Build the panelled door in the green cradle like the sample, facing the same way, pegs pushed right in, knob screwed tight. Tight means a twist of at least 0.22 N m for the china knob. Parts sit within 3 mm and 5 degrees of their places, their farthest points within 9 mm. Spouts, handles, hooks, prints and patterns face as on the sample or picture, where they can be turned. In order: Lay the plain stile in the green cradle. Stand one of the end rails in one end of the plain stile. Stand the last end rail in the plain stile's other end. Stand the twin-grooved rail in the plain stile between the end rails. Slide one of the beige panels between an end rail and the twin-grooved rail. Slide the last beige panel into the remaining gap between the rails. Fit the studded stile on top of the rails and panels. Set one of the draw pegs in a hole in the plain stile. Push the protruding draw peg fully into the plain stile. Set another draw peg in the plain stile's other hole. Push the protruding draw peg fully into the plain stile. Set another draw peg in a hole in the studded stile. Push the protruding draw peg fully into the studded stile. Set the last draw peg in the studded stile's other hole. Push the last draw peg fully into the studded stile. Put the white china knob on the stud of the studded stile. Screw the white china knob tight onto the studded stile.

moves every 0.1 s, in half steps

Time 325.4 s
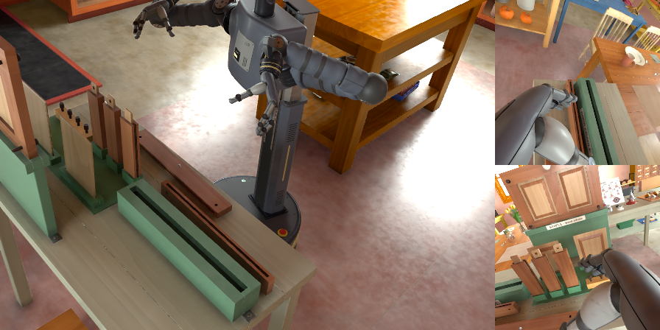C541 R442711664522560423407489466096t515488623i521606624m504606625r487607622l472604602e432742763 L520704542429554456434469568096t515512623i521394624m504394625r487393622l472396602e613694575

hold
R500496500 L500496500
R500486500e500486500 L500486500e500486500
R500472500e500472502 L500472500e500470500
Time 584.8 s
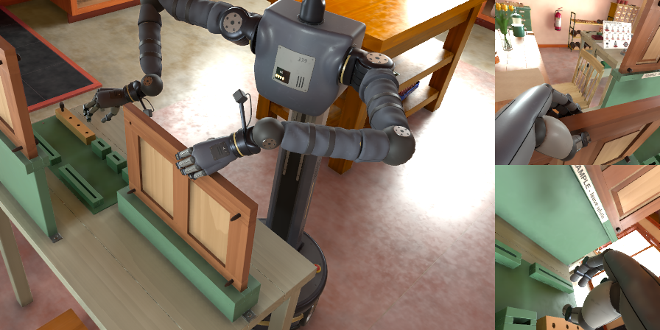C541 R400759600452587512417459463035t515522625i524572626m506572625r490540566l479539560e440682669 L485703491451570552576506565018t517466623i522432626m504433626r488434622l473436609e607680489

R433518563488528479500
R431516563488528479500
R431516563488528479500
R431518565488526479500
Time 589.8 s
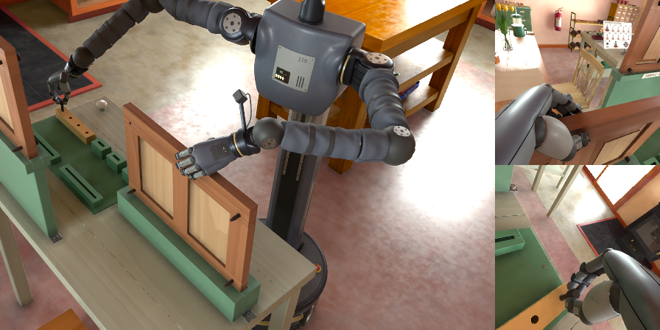C541 R358775644500600500404500527010t516532624i524556625m507558626r490541557l479541552e440681669 L485703491451570551576506565018t517466623i522432626m504433626r486434622l473436609e607680489

R514468469501498508500 Lt500468484r501503499l499502500
R520466450501494512500r500502499l500501499
R531468431501490518500
R538466421502490524500 Ll500503499
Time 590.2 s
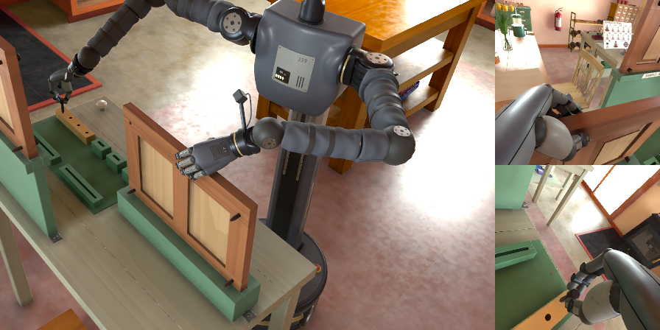C541 R362768635491600501403491523010t516532625i524556625m507558626r490543556l478542551e441677671 L485703491451570551576506565018t517466623i522432626m504433626r487434622l472436610e607680489

R543466412500488526500
R545468412500486528500t501511496m499494497
R550470416502486530500t501513496i499495498m499493497
R552472420502486530500
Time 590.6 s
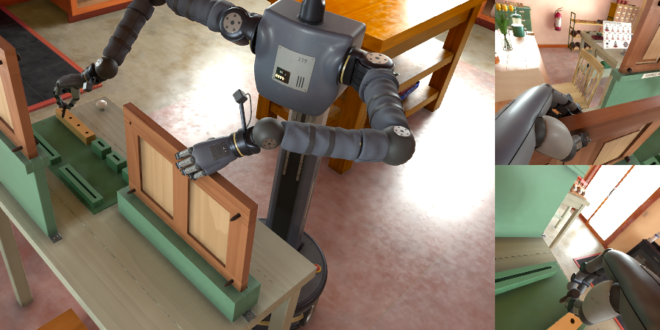C541 R371761617470595500406470514009t516533624i524556625m506558626r490543556l478542551e441677671 L485703491451570551576506565018t517466623i522432626m504433626r487434622l472436609e607680489

R554472424502484530500
R557474429502482532500
R557476437502482532500
R558480443502482530500
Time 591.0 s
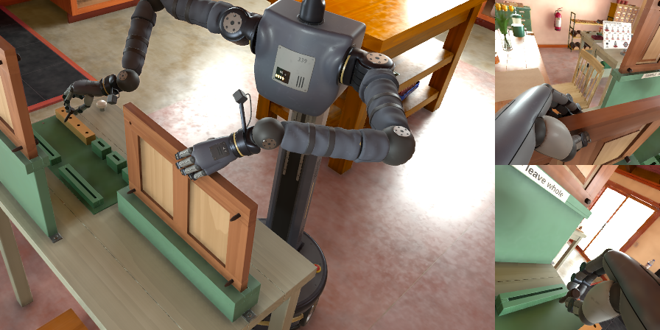C541 R382754601449586497414449502009t516533624i524556625m506558626r490543556l478542551e440681669 L485703491451570552576506565018t517466623i522432626m504433626r487434622l472436609e607680489

R560482449502482530500
R561482455502480532500 Lr500502500l501502500
R563482459502480532500
R563480463502480530500
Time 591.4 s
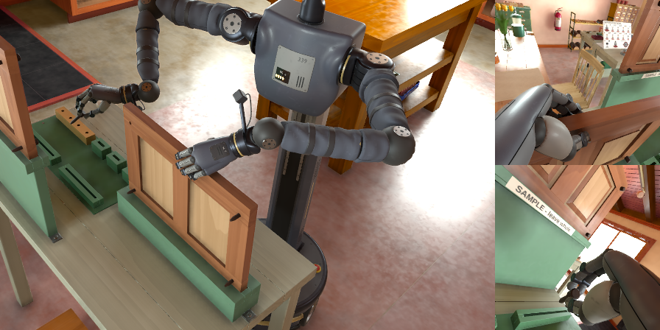C541 R393749592433574490426433492009t516533624i524556625m506558626r490543556l478542551e439688666 L485703491451570552576506565018t517466623i522432626m504433626r487434622l472436609e607680489

R566480467502480528500e495522484
R566480469500478530500
R568476469500478530500
R570478473500478528500 Lr500503499
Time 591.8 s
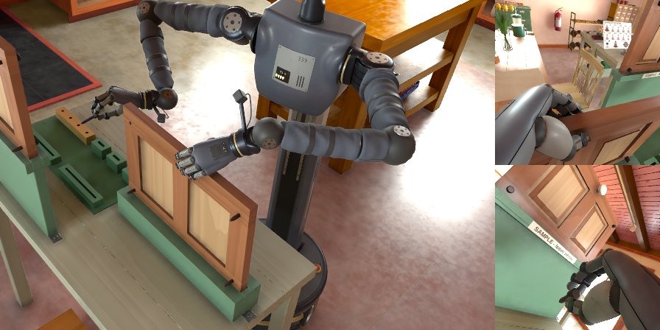C541 R409743584420556478447417480009t516533624i524556625m506558626r490543556l478542551e438693663 L485703491451570551576506565018t517466623i522432626m504433626r487434623l472436609e607680489

R572474470500476528500
R574472470498476528500
R576468468496476526500
R578464466496476526500t500512496m500492496
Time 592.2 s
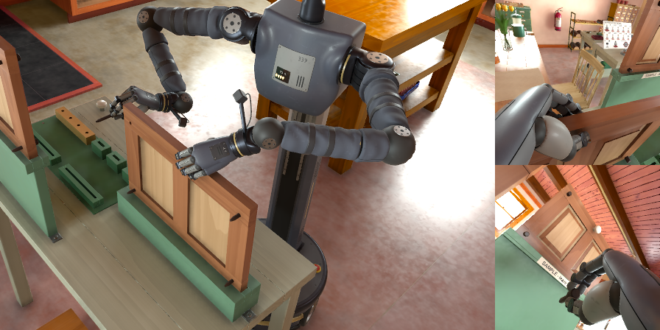C541 R424736577415539464469409474009t516533624i524556625m506558626r490543556l478542551e438698661 L485703491451570551576506565018t517466623i522432626m504433626r486434622l472436609e607680489

R579460462496476526500
R577458458496476524500e496522478
R575456456496478522500
R573454452496478522500
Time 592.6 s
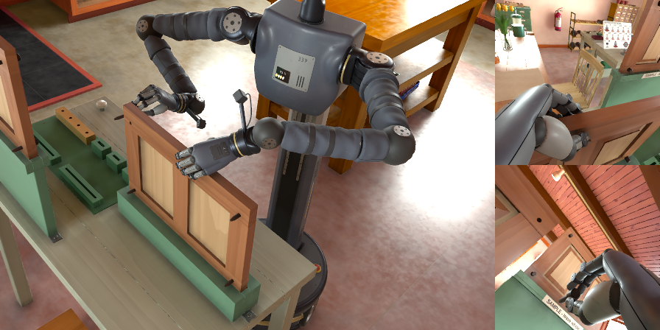C541 R441727568417523449490404473009t516533624i524556625m506557626r490543556l478542551e438704656 L485703491451570551576506565018t517466623i522432626m504433626r486434622l472436609e607680489

R572454450496480520500
R568452449496480520500
R562452447495482518500
R552456448495484514500
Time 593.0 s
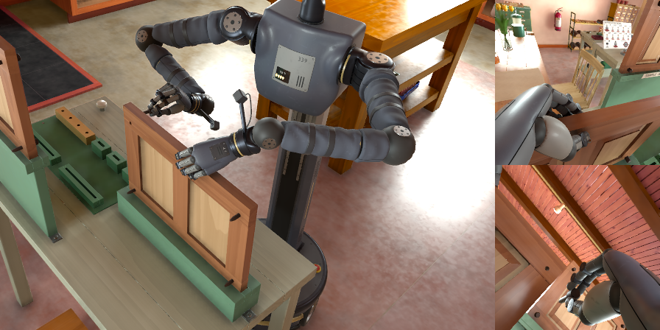C541 R456716557423509437508403476009t516533624i524556625m506557626r490543556l478542551e438711649 L485703491451570551576506565018t517466623i522432626m504433626r486434622l472436609e607680489

R537464453495488510500
R521474462497490508500t499510497i499496499m500493497
R508486473498494506500t499509498i499497499m500494497
R499494484t499508498e495496488
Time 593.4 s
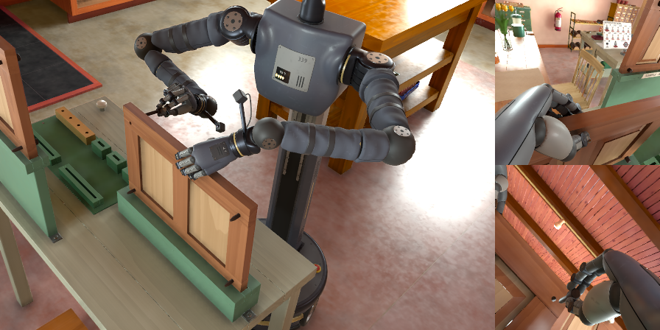C541 R462710548427502432516403479009t515533624i524556625m506558626r490543556l478542551e438714643 L485703491451570551576506565018t517466623i522432626m504433626r486434622l472436609e607680489

R495500492e495494492
hold
hold
R498500500
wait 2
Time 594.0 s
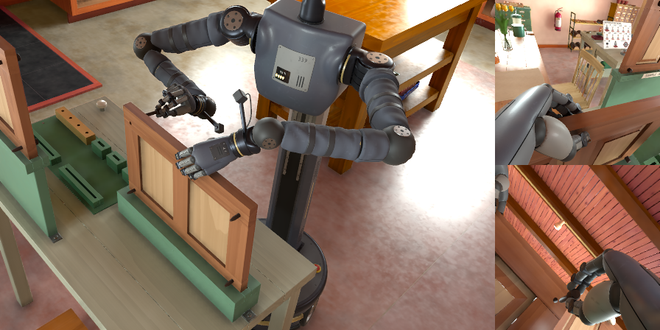C541 R461710547427502432516403479009t515532624i524555625m506558625r490543556l478542551e438713642 L485703491451570551576506565018t517466623i522432626m504433626r486434622l472436609e607680489

R498498498504494496500
R496496498506488494500
R496494498506488494500
R496496500506492494500
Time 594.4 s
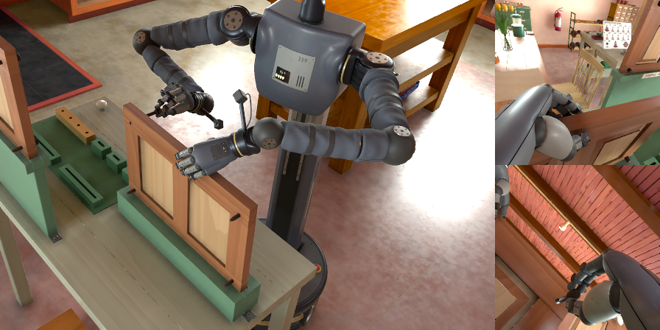C541 R461709547432507427514404477009t515532624i524555625m506558625r490543556l478542551e437709645 L485703491451570551576506565018t517466623i522432626m504433626r486434622l472436609e607680489

R498498500
Rt501509497
hold
Lt499469484m501508498l501503499
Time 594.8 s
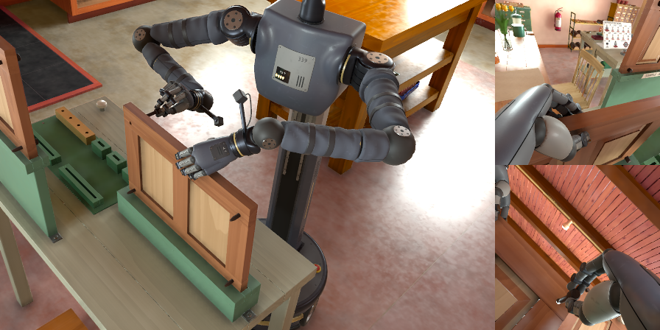C541 R461709547433509427513404476009t515532624i524556625m506558625r490543556l478542551e437708646 L485703491451570551576506565018t517466623i522432626m504433626r486434622l472436609e607680489

hold
R496500496
R493500492500498500500
R489500489
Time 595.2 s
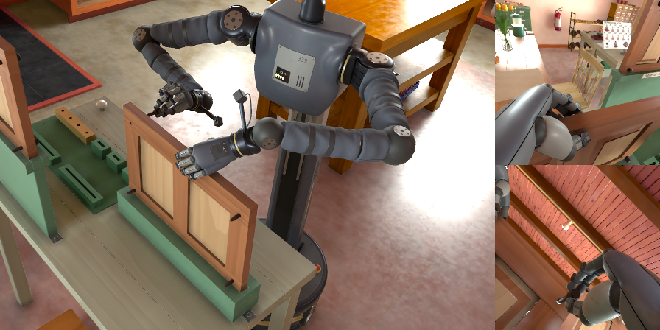C541 R460709546433509426513404476009t515532624i524556625m506557625r490543556l478542551e436708646 L485703491451570552576506565018t516466623i522432626m504433626r486434622l473436609e607680489

R487500489
R487500489
R487500489 Lt500467484m500508498l501502500
R489500489
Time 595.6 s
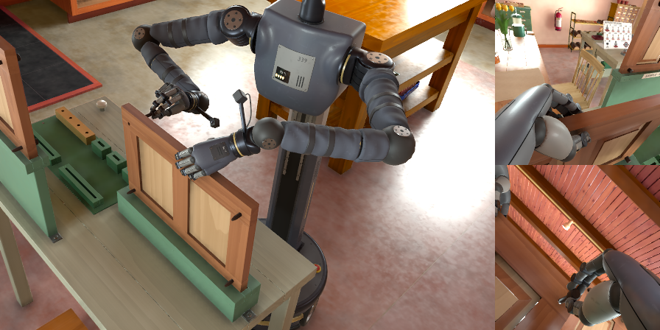C541 R458709544433509426513404476009t515532624i524555625m506557625r490543556l478542551e436707646 L484703491451570551576506565018t517466623i522432626m504433626r486434622l473436609e607680489

R491502491
R498502496t501512497i499497499m499493497
R502502504t501513496i499496498 Lt499468484i498522493m500509497
R507500508
